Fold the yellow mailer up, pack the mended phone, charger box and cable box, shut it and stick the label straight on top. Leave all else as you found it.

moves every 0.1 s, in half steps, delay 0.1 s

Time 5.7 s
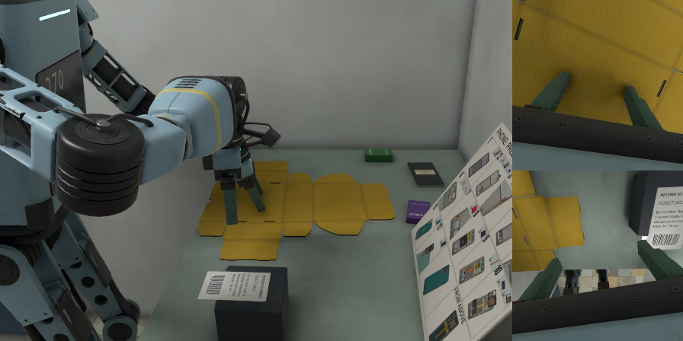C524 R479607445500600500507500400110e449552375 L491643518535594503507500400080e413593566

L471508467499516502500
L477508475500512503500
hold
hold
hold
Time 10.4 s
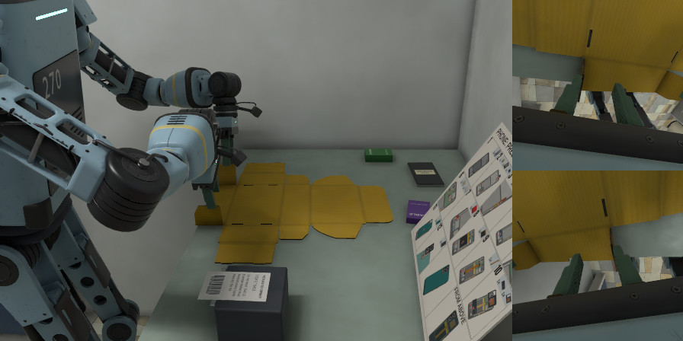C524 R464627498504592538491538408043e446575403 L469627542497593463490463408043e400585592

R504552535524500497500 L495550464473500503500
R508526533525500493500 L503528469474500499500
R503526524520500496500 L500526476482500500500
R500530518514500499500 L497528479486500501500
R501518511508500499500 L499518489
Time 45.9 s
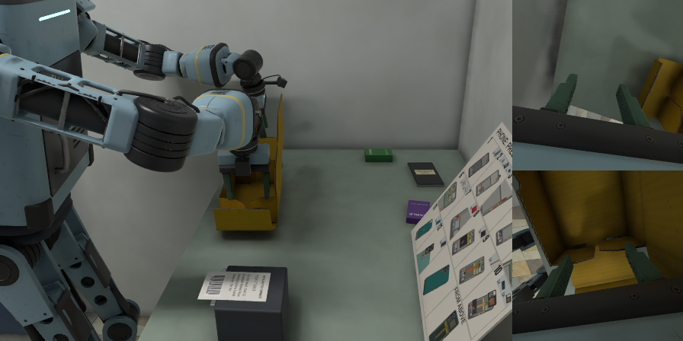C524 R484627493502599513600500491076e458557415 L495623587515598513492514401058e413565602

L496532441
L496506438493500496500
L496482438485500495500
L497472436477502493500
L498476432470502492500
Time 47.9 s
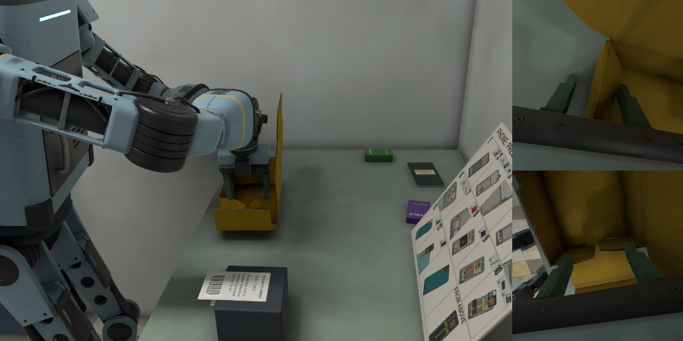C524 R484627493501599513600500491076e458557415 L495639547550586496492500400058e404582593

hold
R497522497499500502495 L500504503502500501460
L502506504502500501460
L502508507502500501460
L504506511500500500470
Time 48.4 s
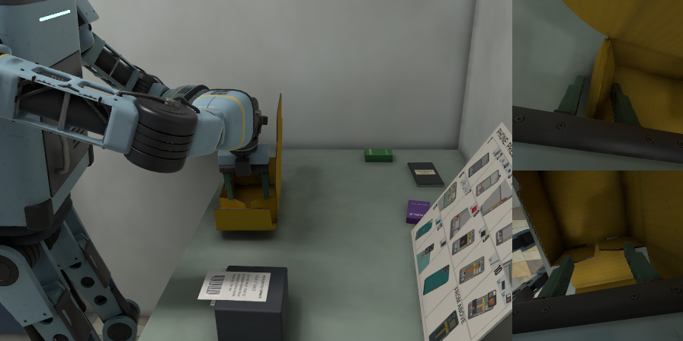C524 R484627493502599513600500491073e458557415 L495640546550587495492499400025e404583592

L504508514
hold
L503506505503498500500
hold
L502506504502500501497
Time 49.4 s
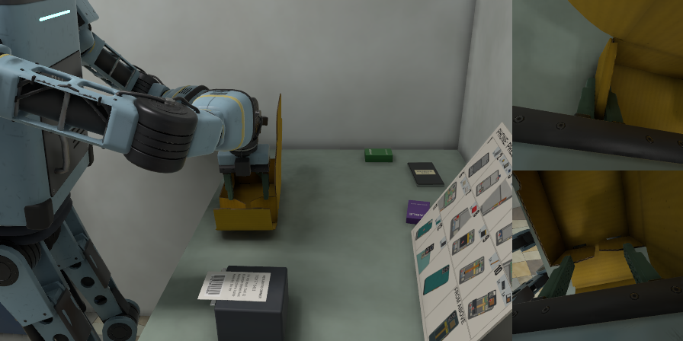C524 R484627493502599513600500491072e458557415 L495641548550587496492500400009e404583593

L503524503
L503532503
L503538503
L503544503
L502542501500498500503
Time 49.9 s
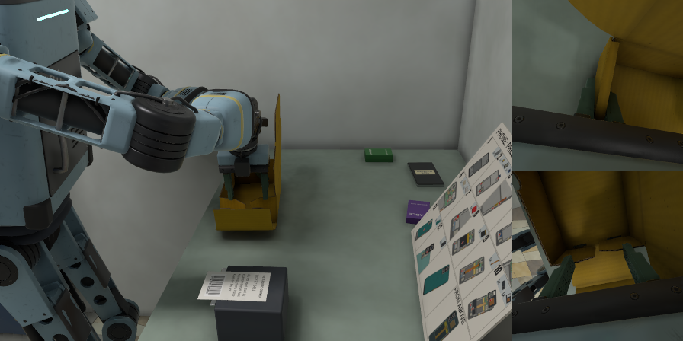C524 R484627493502599513600500491071e458557415 L495642548550587496492500400010e404583592

L503538503500498500497
L503538503498500499496
R498522499
hold
hold
R497492495497500500488 L504530501
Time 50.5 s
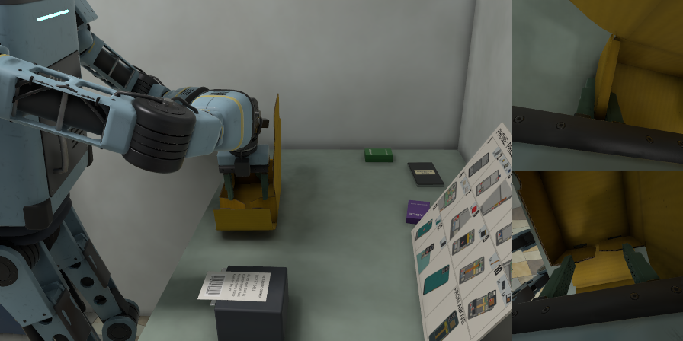C524 R484627493501599513600500491070e458557415 L494642548548588496492500400009e405583592

R495464490497502500500 L504526501
R502452491498508499500 L504520501
R504460490498514499500 L504516501
R499474486497524500500 L504514501
R497480482497532500500
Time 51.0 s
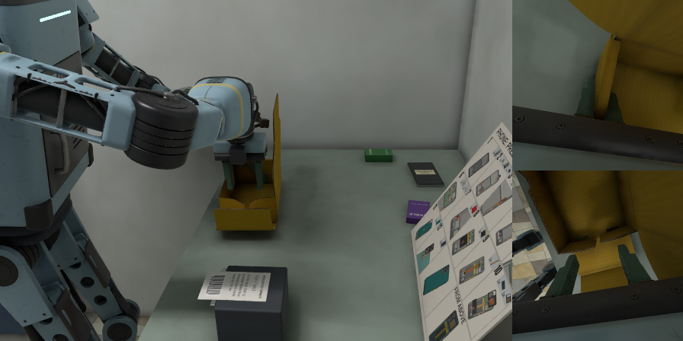C524 R483618490503599512599499483058e460554411 L494642548548588496492500400010e405583592

R497486479497536500500
R496490480496538499500
R496494480496536499500
R496494480497534500500e499494486
R494494479497534500500 L504516501
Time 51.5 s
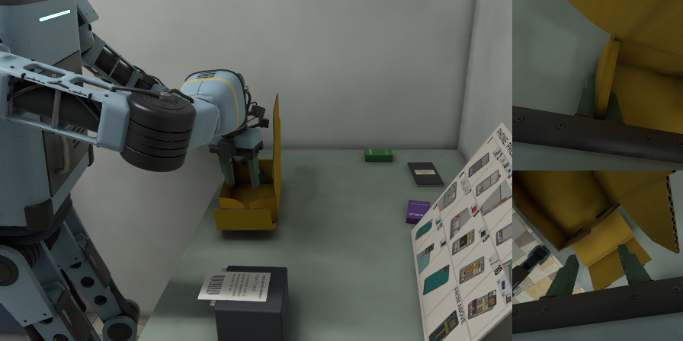C524 R482614484508599507587497451058e460553407 L495642548548587496492500400009e404583592

R496494478497536500500
R497498476497536500500
R500496476496534499500
R500496476496532499500
R500498476498532499500
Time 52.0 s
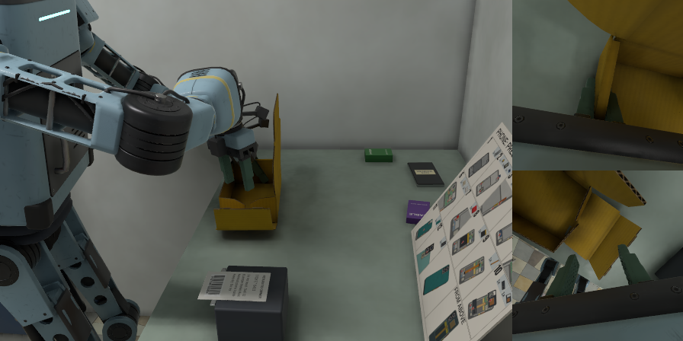C524 R481611477511599500563493423058e459553402 L495642548548587496492500400009e404583592

R501500474498532499500
R502502473497530497500
R502502470496528499500
R502502473498528499500
R505504470498528499500
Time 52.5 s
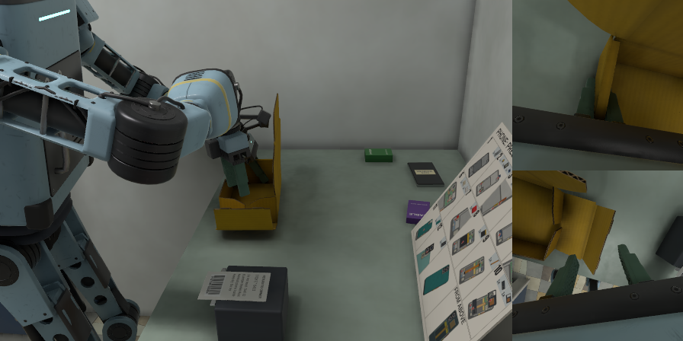C524 R481611470512599495541491409058e458553398 L495642548548587496492500400009e404583592

R505504467497528497500e497498479
R505504464497530497500e496496478
R507506461497530497500
R507506461497532497500
R506510460497534497500
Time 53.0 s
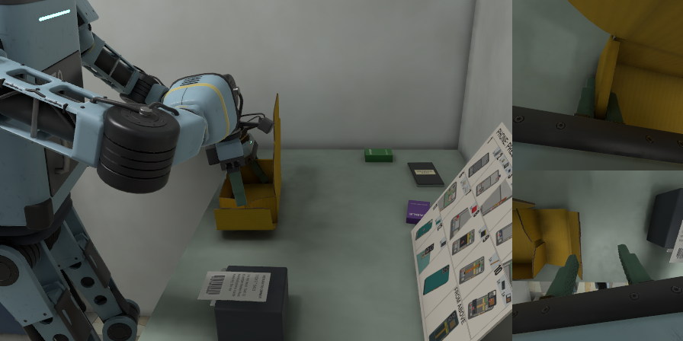C524 R482611460513599490513488402058e456554392 L495642548548587496492500400009e404583592

R505518464497530497500
R505530473498522499500
R504550490498512499500
R505566507
R504564532
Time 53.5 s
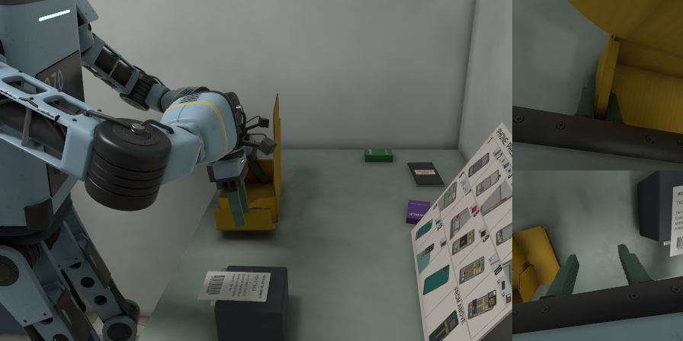C524 R483622454513598485492486401058e453559389 L495642548548587496492500400009e404583592

R505552552500500500500
R507532562e511514557
R507514562503500500500e511504552
R507492562510500495500
R509474563519498490500
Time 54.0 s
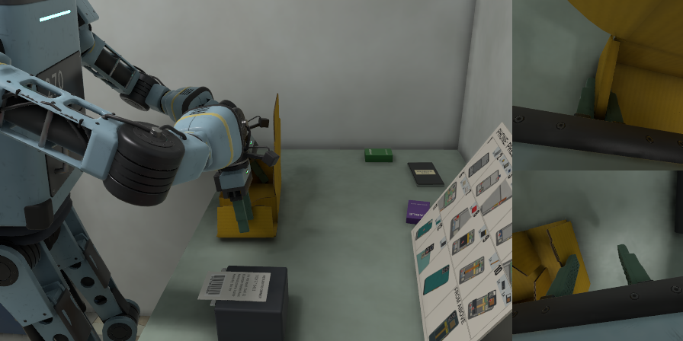C524 R484628469514598488491489401058e455563403 L495642548548587496492500400009e404583592

R508472560523498488500
R510478559526500485500
R511488560527500484500
R513498559526502483500
R515508556522502484500
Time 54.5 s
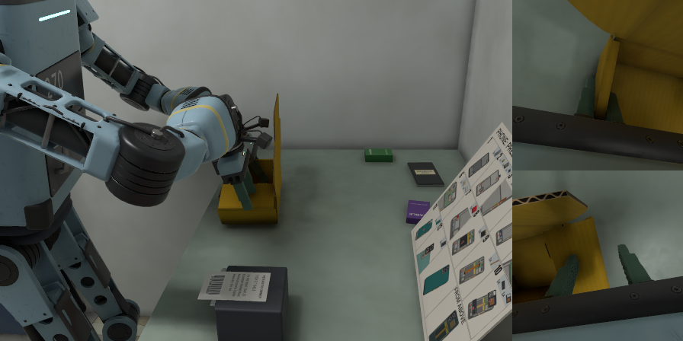C524 R486623484527596509491512401058e454565404 L495642548548587496492500400009e404583592

R515518553517502486500e494514522
R514516552509502484500
R511514549499502483500
R509526532486504485500
R508538509475504486500
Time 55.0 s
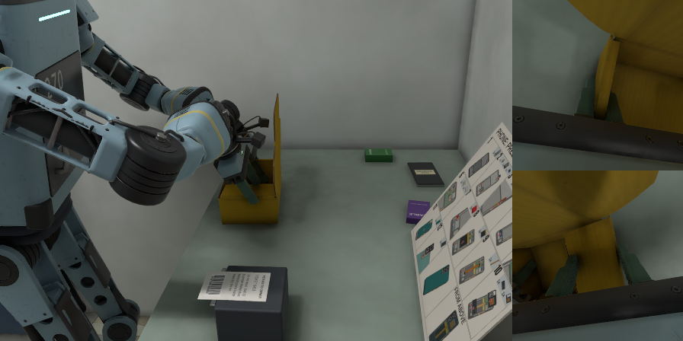C524 R489626498541590516492521403058e452569412 L495642548548587496492500400009e404583592

R507542495469502487500
R505538485471500488500
R503538479482500493500
R501538474
R501526480
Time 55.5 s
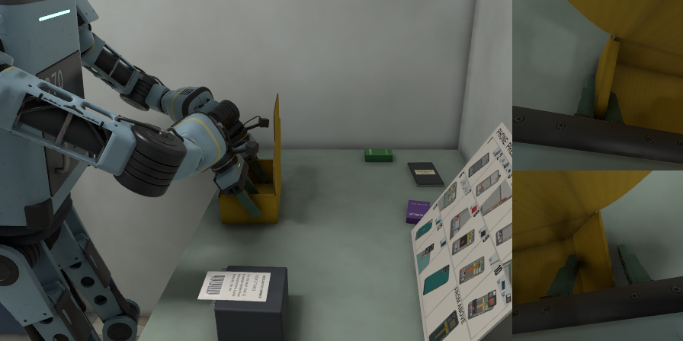C524 R490637495550586497492501400058e450571423 L495642548548587496492500400009e404583592

R501510493499500502500
hold
hold
R501506498499500502460
R501510498499500502460
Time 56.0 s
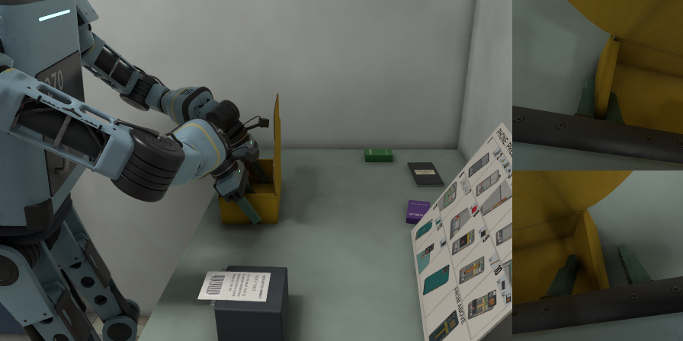C524 R490639493550586497492501400058e450572422 L495642548548587496492500400009e404583592

R501512496497500500460
R502508491497502500471
R504506490 L503516503501498496500
R504506495500500500500
hold
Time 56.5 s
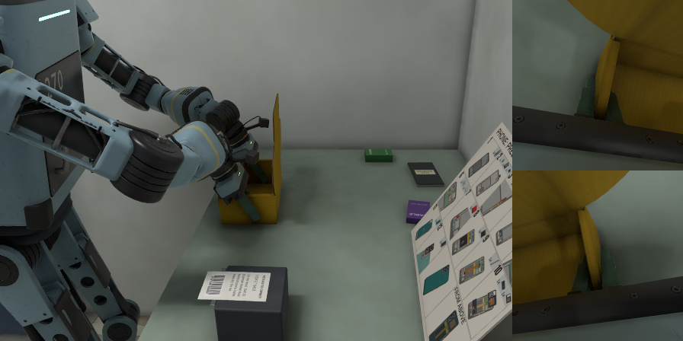C524 R489640493550587496492501400011e449573422 L495642548548587496491500400009e404583592

hold
hold
hold
R504504498500500500496
Re504494501
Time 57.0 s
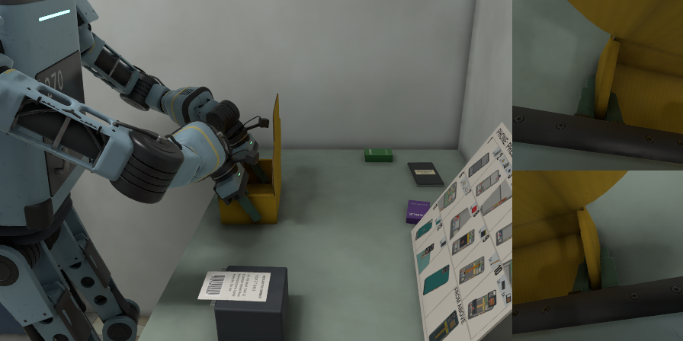C524 R489640493550587496492500400010e449573422 L495642548548587496491500400009e404583592

hold
hold
hold
hold
hold
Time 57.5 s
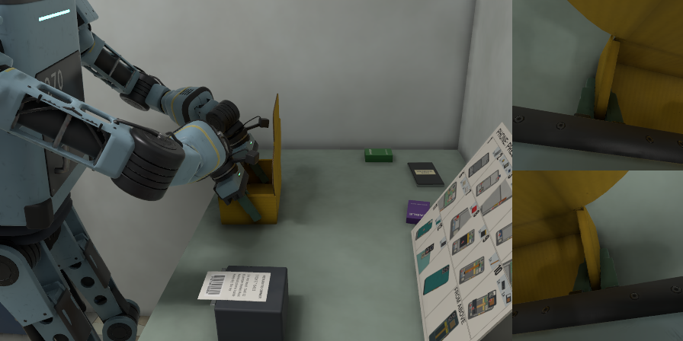C524 R489640493550587496492500400009e450572422 L495642548548587496491500400009e404583592

hold
R503512500
R503520500
R504528498
R504536498
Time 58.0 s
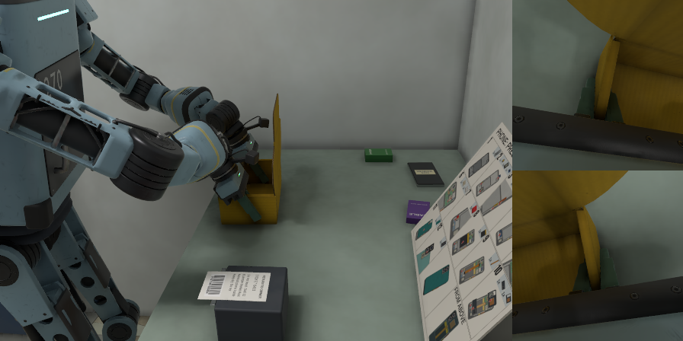C524 R489641493550587496492500400009e449572423 L495642548548587496491500400009e405583592

R504542498500500500504
R504548498
R504546498
R504542498
hold
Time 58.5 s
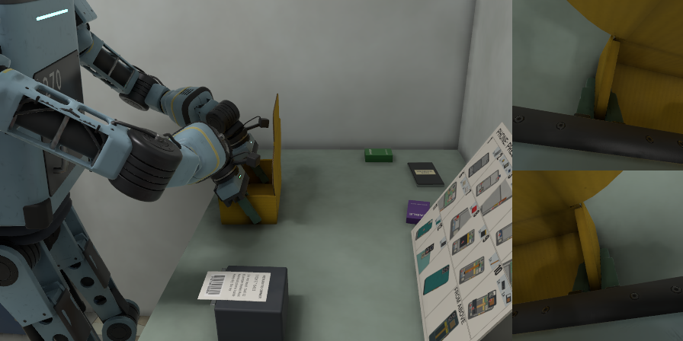C524 R489642493548588496492500400009e449573423 L495642548548587496491500400009e405583591

hold
hold
hold
hold
R506528500501500496535
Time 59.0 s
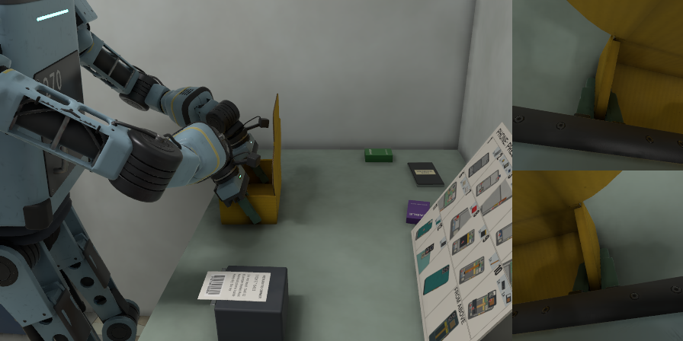C524 R489642493548588496492500400009e449573423 L495642548548587496491500400009e405583591

R506516500
R507504498
R505486497
R496448499504500498500e514478481 L503514503
R486412501508500507500e525462468 L503510503
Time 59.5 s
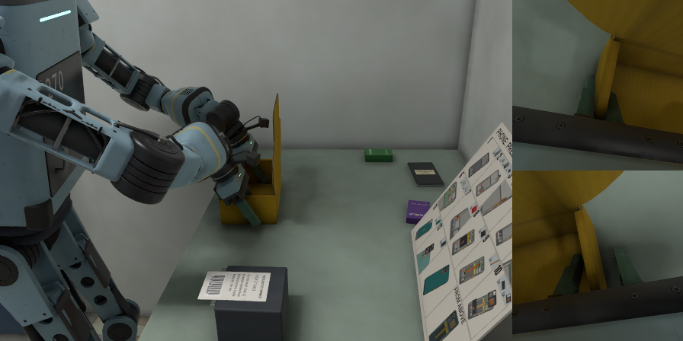C524 R488637493547588497492501400044e451571420 L495642548548587496491500400009e404583592

R481404489508498512500e523462459 L503508503
R478416473507498514500e516468451 L503506497
R483434446505496512500e509472428 L502504467
R486454419504494511500e501476408 L501506432500502497500
R487464402501494511500e491476397 L501506413
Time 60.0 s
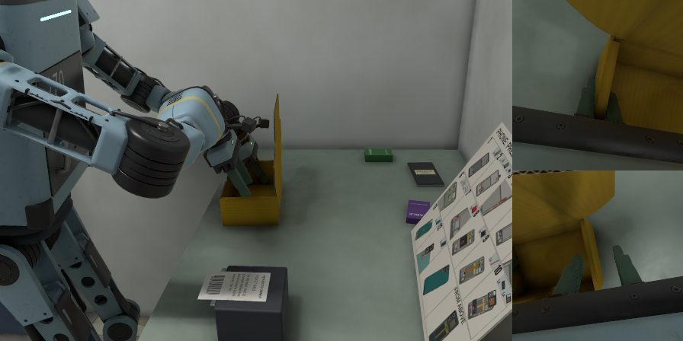C524 R484616481539592503494506400044e455563403 L495642541549587496491500400009e406585588

R487466399501492511500e484474396 L499508412498502499500
R487464399502492510500e477470395 L500508415498504499500
R487466399502494510500e470468397 L498508416
R489466400501494511500e463464402 L498508414500502497500
R489466397501492511500e457462407 L499508412500502497500
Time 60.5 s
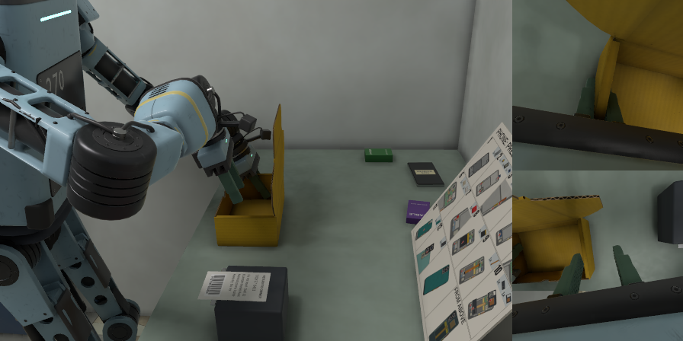C524 R481606456531595507499507400044e450556380 L496642521549587495489500401009e411590577

R490464399502492510500e450460409 L499508412498502499500
R487466399501494511500e443460416 L500508415498502499500
R489464400501494511500e438456422 L500506415
R491466407501494508500 L500506421500502497500
R493482444500496506500 L499508449
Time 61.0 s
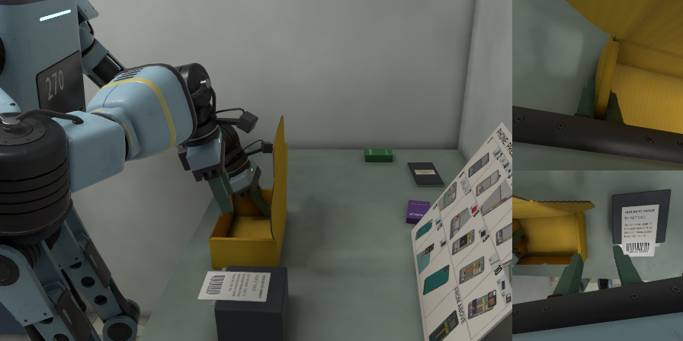C524 R478595426521597510506509401044e432542351 L496642496549587494486501401009e418593557

R497498482
hold
hold
hold
hold
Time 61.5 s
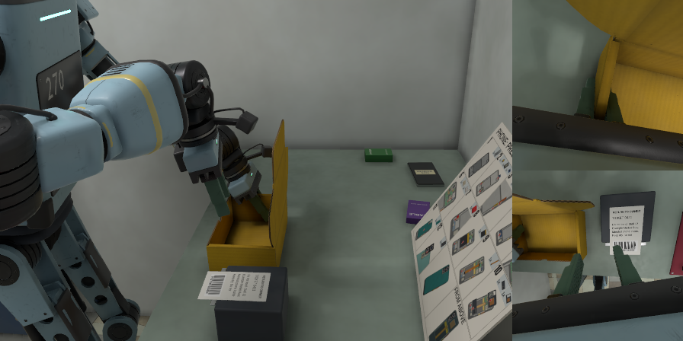C524 R478594424520597510506509401044e431541350 L496642494548587493486500401009e419593556

R500502497
hold
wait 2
L500504500500500497535
L500502500
R501500498 L500500500
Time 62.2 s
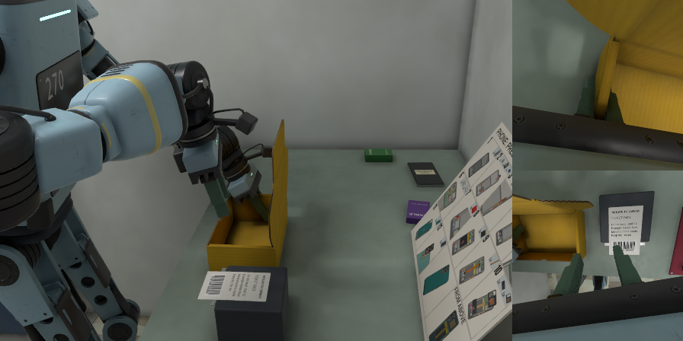C524 R478594423520597510506509401044e431541350 L496642494549587493486500401016e419593556

L497492500498498499500
L487454502498500506500
L481416507495500512500e519482521
L479404519495498515500
L477414536495496515500
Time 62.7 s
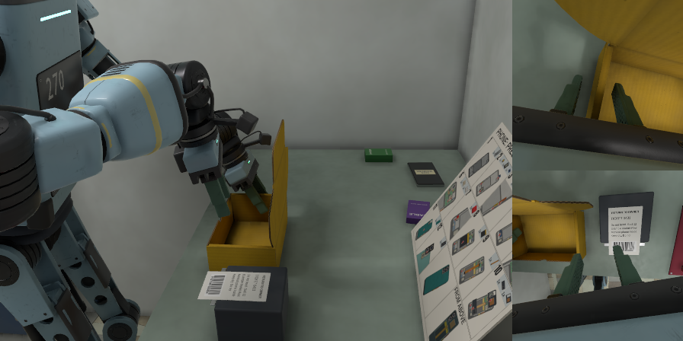C524 R478594423520597510506509401044e430541350 L494631495545589492486498401044e420591559

L477432563496492510500
L479452588499486507500
L479462601500484506500
L478462605500484506500
L478462605500484506500
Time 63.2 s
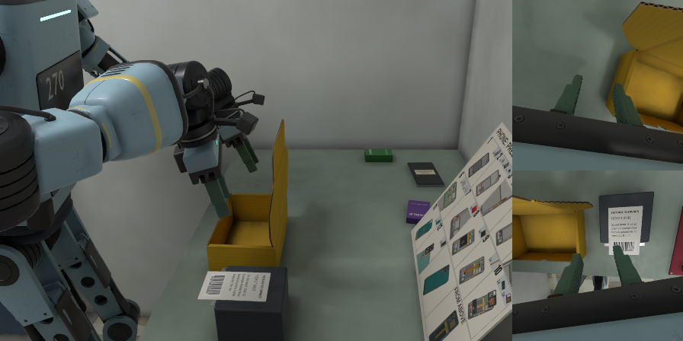C524 R478594423520597510506509401044e430541350 L488614513539592493496494400044e418588572

L479464604500484506500
L479464604500484506500e471472567
L480466596500484506500
L487478560
L496494520
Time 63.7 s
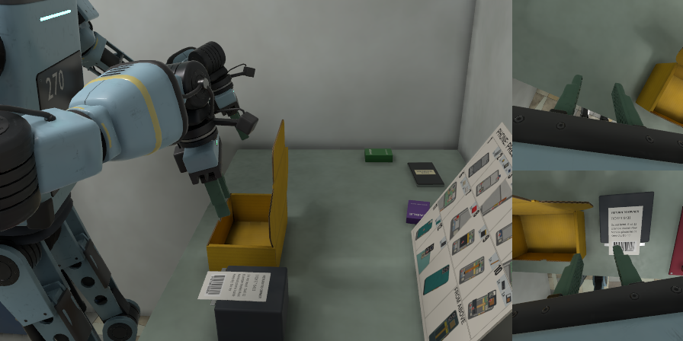C524 R478594423520597510506509401044e430541350 L482604542535594499512495401044e410581590

hold
hold
hold
hold
L498500499
L498500496
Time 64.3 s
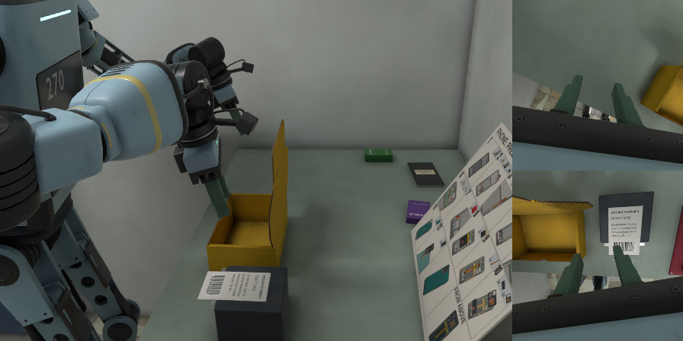C524 R478594423520597510506509401044e430541350 L481603544535594499512495401044e409581591

hold
L500500500500498500500
hold
hold
B499500497
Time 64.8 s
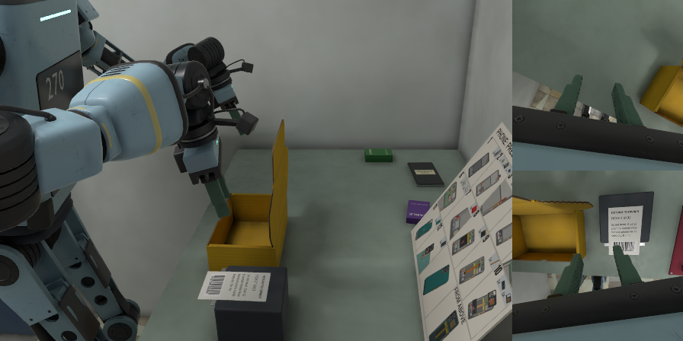C524 R478594423520597510506509401044e430541350 L481603544535594500513495401044e409581591

B497499487
B493498471
B489497456
B486496444
B484496437
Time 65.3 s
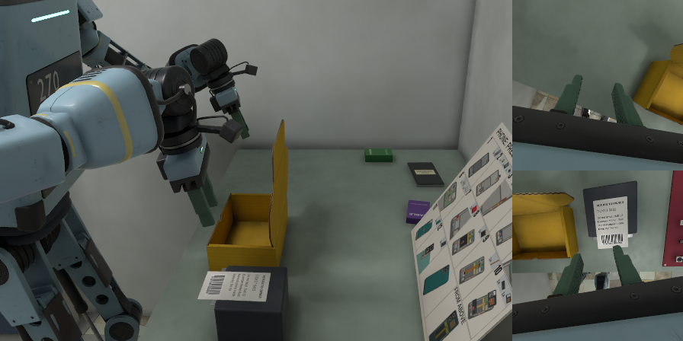C524 R468594412521597508496509400044e409541343 L484603532534594496503495400044e419581585

B483496433
B483495433
B484496437
B486497445
B490497457
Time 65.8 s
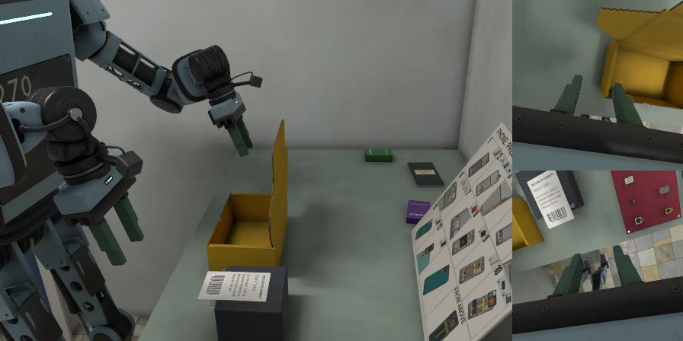C524 R439594388522597502472509405044e366541336 L484603501532594488478495403044e434581569

L502502501 B493498471
B497499487
hold
hold
hold
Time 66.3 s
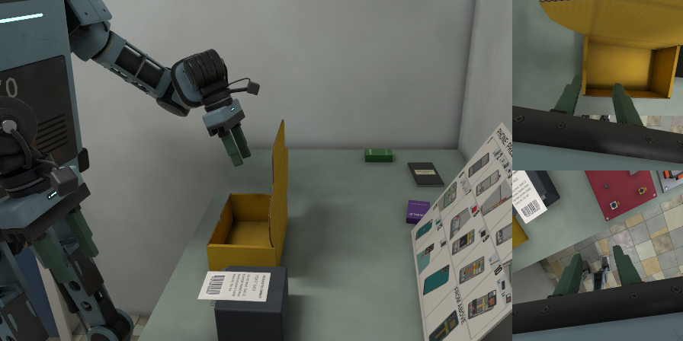C524 R430594383523597501465509407044e357541336 L483603492532594486471495404044e437581565

hold
hold
R500498500 L500498500
hold
hold
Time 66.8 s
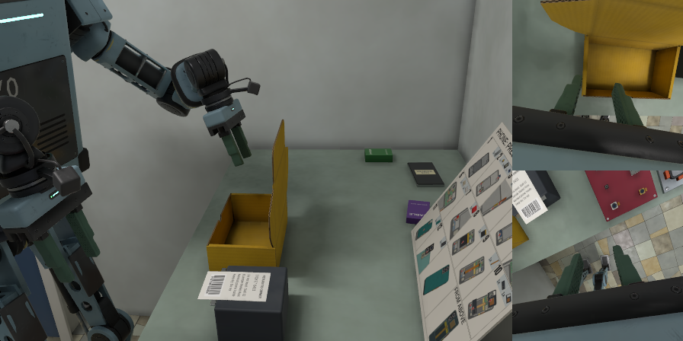C524 R431594383522597501465509407044e357541336 L484603492531594485471495404044e437581565

Re504508495 L500498500e507508498
R500498500e505512491 Le513514498
Re506514490 Le514518496
Re505510491 Le514516496
Re507514492 Le515518495
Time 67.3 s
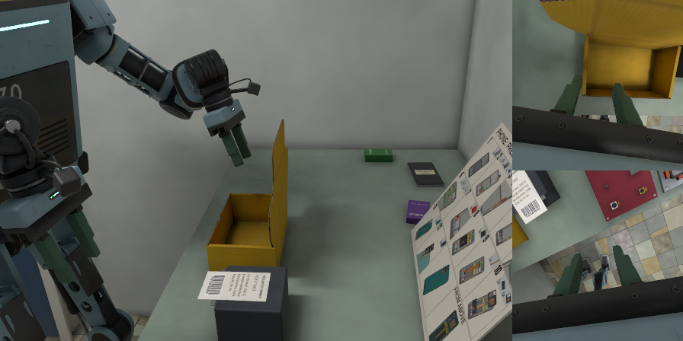C524 R431594383522597501465509407044e358543335 L484603492531594485471495404044e439583565

Re508518491 Le518522494
Re509522489 Le521526491
Re511524491 Le525528490
Re512524489 Le526530488
Re514526491 Le529530488
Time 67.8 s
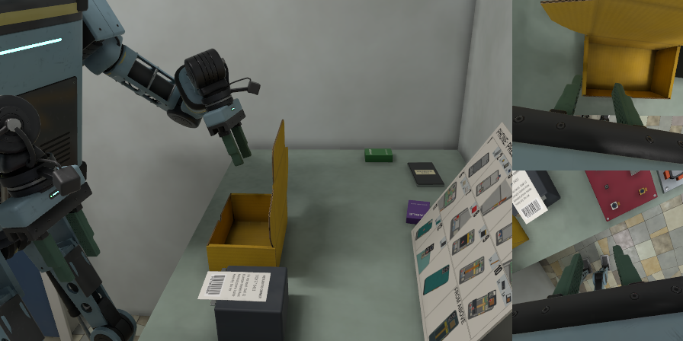C524 R431594383522597501465509407044e361550332 L484603492531594486471495404044e446592562

Re514530491 Le535524490
R500498500e515532492 Le543508503
Re517532493 L500498500e549494514
Re517532493 Le548490515
Re518532494 Le545490512
